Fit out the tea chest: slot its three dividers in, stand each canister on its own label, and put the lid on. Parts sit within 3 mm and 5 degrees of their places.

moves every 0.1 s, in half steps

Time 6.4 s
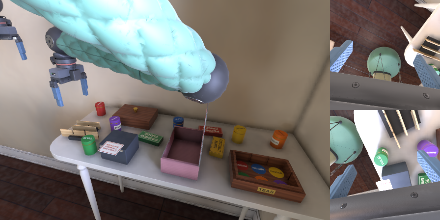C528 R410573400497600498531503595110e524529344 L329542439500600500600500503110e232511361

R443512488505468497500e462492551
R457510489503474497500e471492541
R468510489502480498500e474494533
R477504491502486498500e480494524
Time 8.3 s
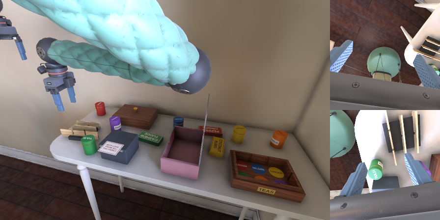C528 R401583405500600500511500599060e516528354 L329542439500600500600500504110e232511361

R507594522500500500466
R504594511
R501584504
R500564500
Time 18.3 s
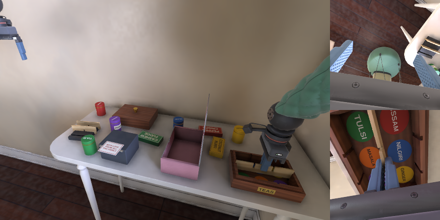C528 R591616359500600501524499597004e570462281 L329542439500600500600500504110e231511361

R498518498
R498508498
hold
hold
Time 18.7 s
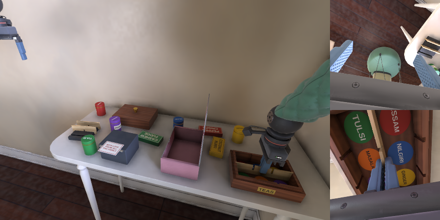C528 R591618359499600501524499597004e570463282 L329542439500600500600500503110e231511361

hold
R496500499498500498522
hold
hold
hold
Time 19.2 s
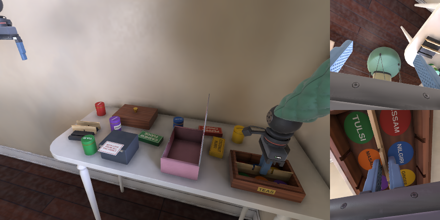C528 R590619359499600500524500597025e570464282 L329542439500600500600500503110e232511361

R498496498
hold
hold
hold
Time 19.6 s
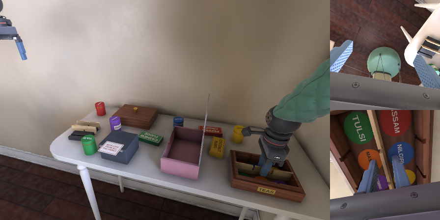C528 R590619359500600500524500597026e570464282 L329542439500600500600500504110e231511361

R498492498
R498476498
R497456497
R486430491
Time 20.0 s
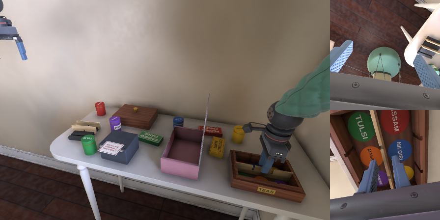C528 R590613359500600500524500597026e570461281 L329542439500600500600500503110e231511361

R471410483
R453406471e500440453
R439412462
R425420457500498502500
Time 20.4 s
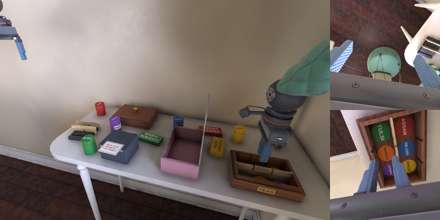C528 R580595353500600501524499597026e570447270 L329542438500600500600500504110e231511361

R420426454
R417432451500498502500
R416438453500498500500
R412438452500496500500
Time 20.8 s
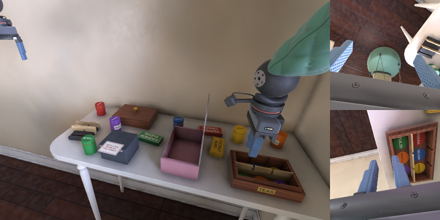C528 R565583345500600501523499597026e568432261 L329542439500600500600500503110e232511361

R409442456e489462465
R404446463
R397456475500498502500
R393468493
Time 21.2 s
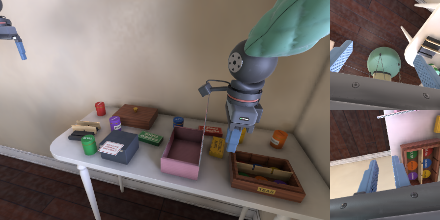C528 R546573338500600501521499598026e565424254 L329542438500600500600500504110e232511361

R392478509500498500500
R392492526500498500500
R395502539e519570545
R401512548500498502500
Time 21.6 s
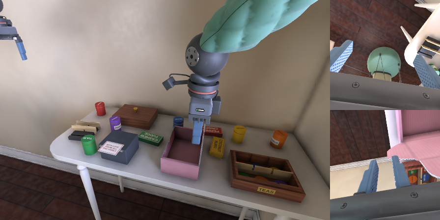C528 R522571344500600500520500598026e567430259 L329542439500600500600500503110e232511362

R402518554500496500500
R403522559
R403522561500498500500
R405520561
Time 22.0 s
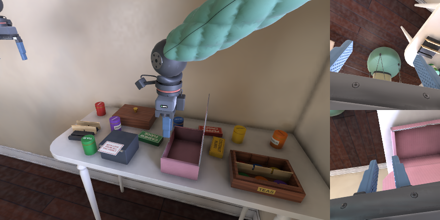C528 R502576356500600500518500598026e570448273 L329542439500600500600500503110e232511361

R405520559500498500500
R406520557
R408522558502498500500
R405522559502496500500
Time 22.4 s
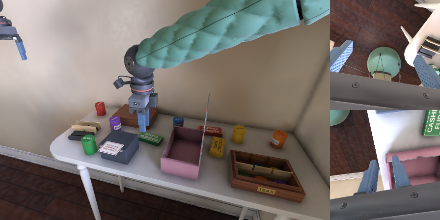C528 R485580367500600500517500599026e569469290 L329542439500600500600500504110e232511361

R407522560e468598598
R403522561500498500500e462598600
R407520560500498500500
R406522557
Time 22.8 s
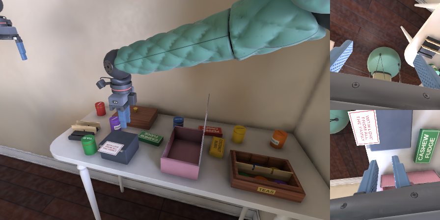C528 R464586381500600500515500599026e562488308 L329542439500600500600500503110e232511361

R405520559502498500500
R408520558502498500500
R410520558500498500500
R405520559500498500500
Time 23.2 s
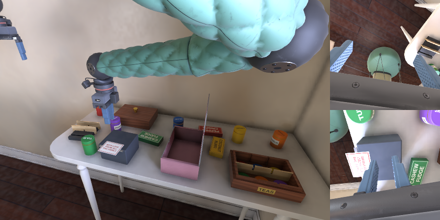C528 R445591394500600500513500599026e550505325 L329542439500600500600500504110e232511361

R408520558e426562586
R408522558502498500500e422556585
R405522561502496498500
R407526560
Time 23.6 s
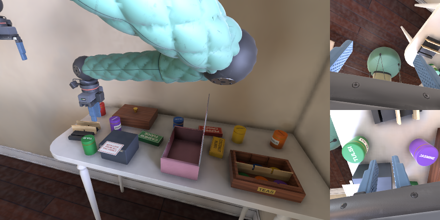C528 R428596405500600500512500599026e535516341 L329542439500600500600500504110e232511361

R410528558500498500500
R417536552
R425540545
R448540532
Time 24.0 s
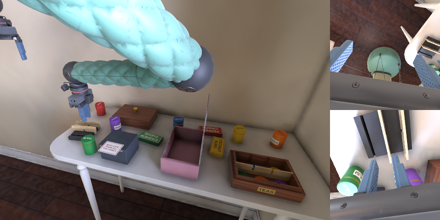C528 R409605417500600499511501599026e518526354 L329542439500600500600500503110e232511361

R472532516
R491518504
hold
hold
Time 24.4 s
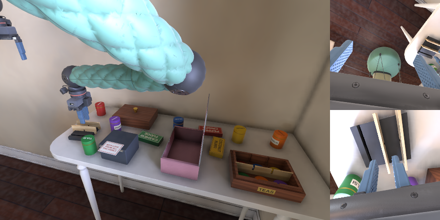C528 R407608419500600500511500599026e514529355 L329542439500600500600500503110e232511361

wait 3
R500498498
hold
R501498496
hold
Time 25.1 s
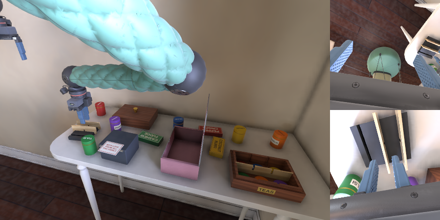C528 R407608418500600500511500599026e514529355 L329542439500600500600500504110e232511361

hold
hold
R500510498
R500524498
R500538498
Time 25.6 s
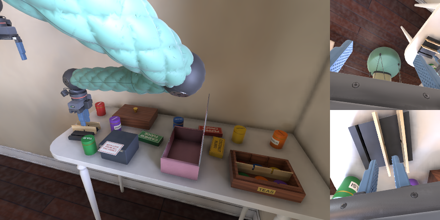C528 R407612418500600500511500599026e514530355 L329542439500600500600500503110e232511361

R500544500
R500540498
R500528498
R500512498502498500500
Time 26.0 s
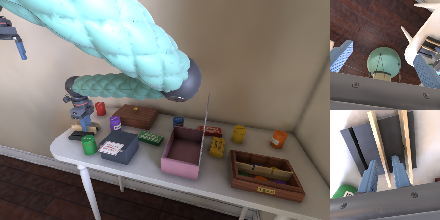C528 R407620419500600500511500599026e512533354 L329542439500600500600500503110e232511361

hold
hold
hold
R500496498500500500474
hold
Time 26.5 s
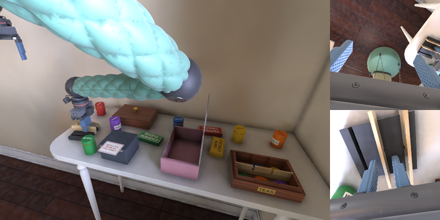C528 R407620419500600500510500599026e512533353 L329542439500600500600500504110e232511361

hold
hold
hold
hold
R500486498
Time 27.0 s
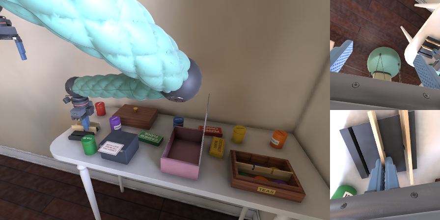C528 R407620418500600500510500599004e512533353 L329542439500600500600500503110e232511361

R500468498e497486514
R507440497500502500500
R517414496
R536398496500506500500
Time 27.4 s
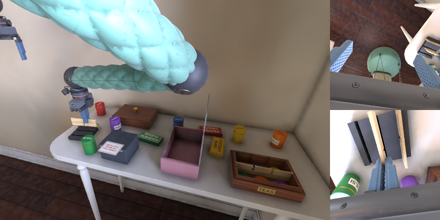C528 R410607418500600501511499599004e516528354 L329542439500600500600500503110e232511361

R555400492500512500500
R576410490500518500500
R589422487498522500500
R599430487498524500500
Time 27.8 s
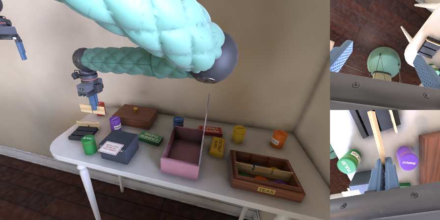C528 R426589416500600500525500597004e529518348 L329542439500600500600500503110e232511361

R599442487500524500500e563448456
R601448487500524500500
R605448486500526500500
R606450484500526500500
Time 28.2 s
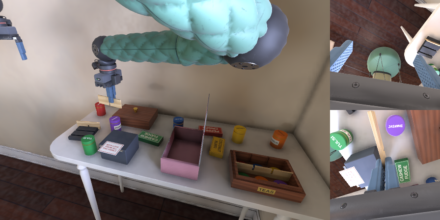C528 R445580414500600500539500592004e543506336 L329542439500600500600500504110e232511361

R603452486500524500500
R605450486500524500500
R603452486500526500500
R603452486498526500500
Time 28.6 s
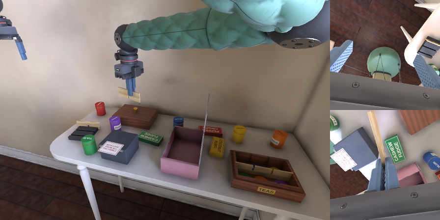C528 R470569411499600501557500582004e555494322 L329542439500600500600500504110e232511361

R603450486498524498500
R603450486500524498500
R603450486500526500500
R606450484500526500500
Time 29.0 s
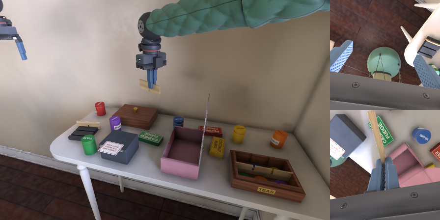C528 R492559409500600500571500570004e563481309 L329542439500600500600500504110e232511361

R605448486500526500500
R605450486500524500500
R605450486500524500500
R606452484500526498500
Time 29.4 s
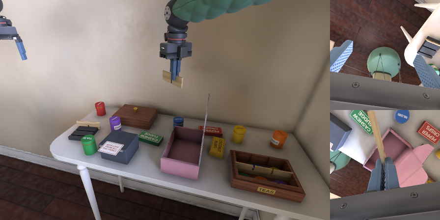C528 R514549407500600500582500557004e568469296 L329542439500600500600500504110e232511361

R608454483500526498500
R605462478500524500500
R607474470500524500500
R607490462500526498500
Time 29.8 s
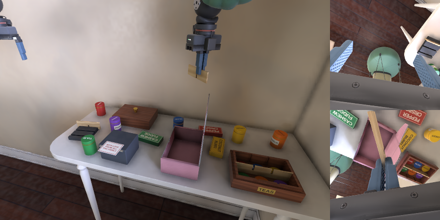C528 R534544403500600500590500543004e570457284 L329542439500600500600500503110e232511361

R604508455500526498500
R595528447500524500500e503480468
R589544442500524500500e500484473
R576556441500526500500
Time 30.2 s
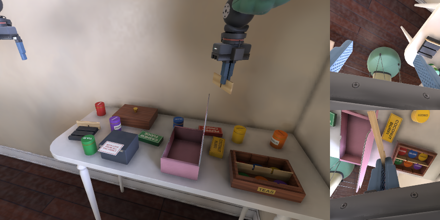C528 R556551392500600500597500524004e570449274 L329542438500600500600500504110e231511361

R567566435500526500500
R564570434500526500500
R564570434500526498500
R563570436500524498500
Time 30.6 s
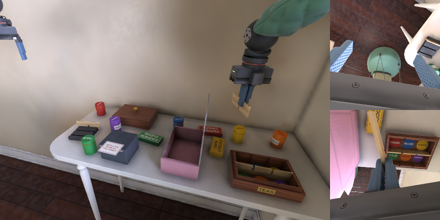C528 R570566379500600500600500505004e570444270 L329542439500600500600500504110e231511361

R563570436500524500500
R565570434500526500500
R563572436500526500500
R561574438500524498500
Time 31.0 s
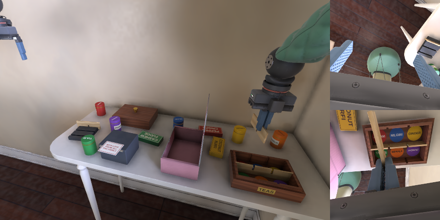C528 R582580368499600500599501489004e570443270 L329542439500600500600500503110e232511361

R558578439500520498500
R555578444500516500500
R550582449500512500500
R535572463
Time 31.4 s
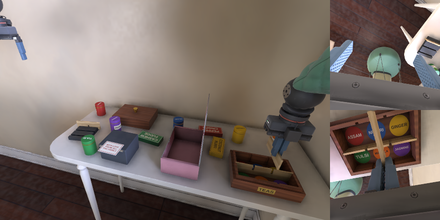C528 R595599355499600500597501477004e570448273 L329542439500600500600500504110e231511361

R520556476500502498500
R506532489
R501512494
hold
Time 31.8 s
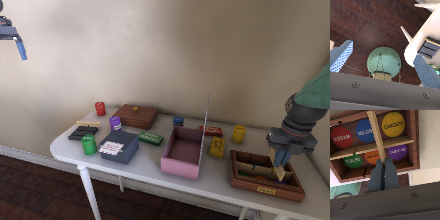C528 R597606353500600500597500476004e570453276 L329542439500600500600500503110e231511361

hold
hold
hold
hold
R498496502
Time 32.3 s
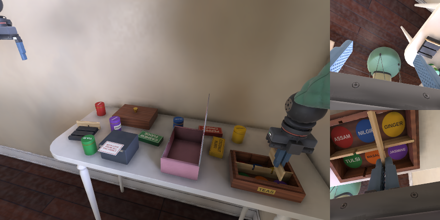C528 R597606353500600500597500476004e570453276 L329542439500600500600500503110e232511361

hold
hold
hold
R497502495500502500500
R497510495
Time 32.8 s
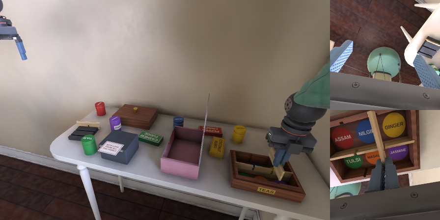C528 R597605354500600500597500476004e570453276 L329542439500600500600500503110e231511361

R497512495
R498510498
R500510498
R498512498
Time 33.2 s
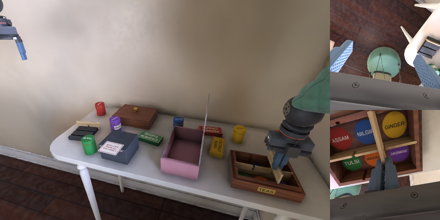C528 R597609353500600500597500475004e570455277 L329542439500600500600500503110e231511361

hold
hold
R498496498
hold
hold
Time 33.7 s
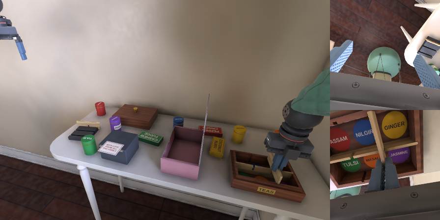C528 R597610353500600500597500475004e570456278 L329542439500600500600500504110e231511361

R498502498
R498510498
R497518497
R497522497
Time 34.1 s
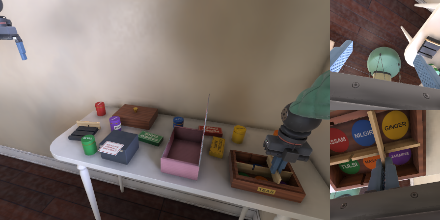C528 R597614353500600500597500476004e570458279 L329542439500600500600500504110e231511361

R498522498
R498526498
R498532498
R500532498
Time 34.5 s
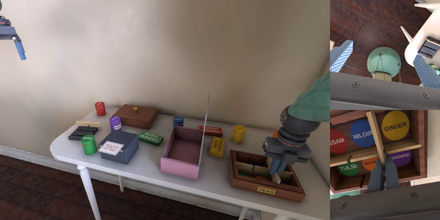C528 R597615353500600500597500475005e570460280 L328542438500600500600500504110e232511361

R498530498500500500500
R498522498
hold
hold
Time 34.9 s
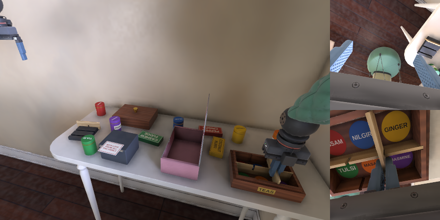C528 R597616353500600501597500475004e570461280 L329542439500600500600500503110e232511362

R498506498
R498498498
R498496498
hold
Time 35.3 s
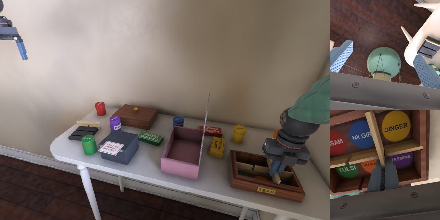C528 R597616353500600500597500475004e570461280 L329542439500600500600500503110e232511362

hold
hold
R498496498500500500522
hold
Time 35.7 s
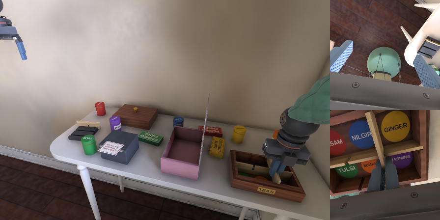C528 R597616353500600500597500475006e570460280 L329542439500600500600500504110e231511361

hold
R496496499
hold
hold
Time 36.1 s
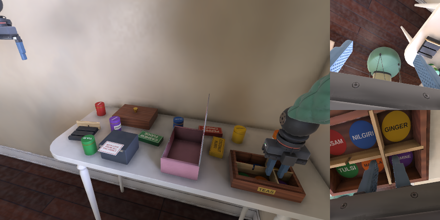C528 R597616353500600500597500475026e570460280 L329542439500600500600500503110e231511361

R498496498
hold
hold
hold
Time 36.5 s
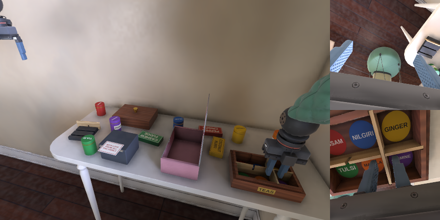C528 R597616353500600500597500475026e570460280 L329542439500600500600500504110e231511361

hold
R498490498
R498484498
R498480500
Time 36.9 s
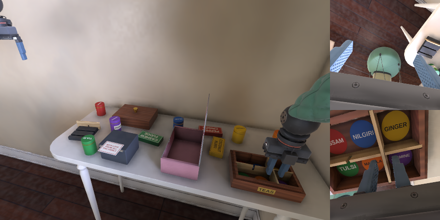C528 R597615353500600500597500475026e570459280 L329542439500600500600500503110e231511361

R498482500
hold
hold
hold
hold
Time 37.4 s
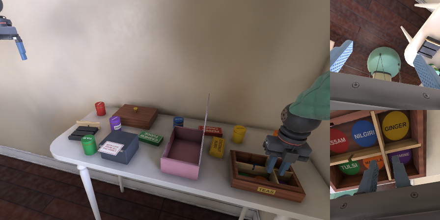C528 R597613353500600500597500475026e570458279 L329542439500600500600500504110e231511361

hold
R498476498
R496452499
R482426508
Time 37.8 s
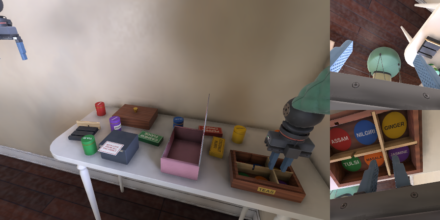C528 R597609353500600500597500475026e570455277 L329542439500600500600500503110e231511361

R461412520500496500500
R444404533500490500500e499470475
R434412539500486500500
R429414544500480500500
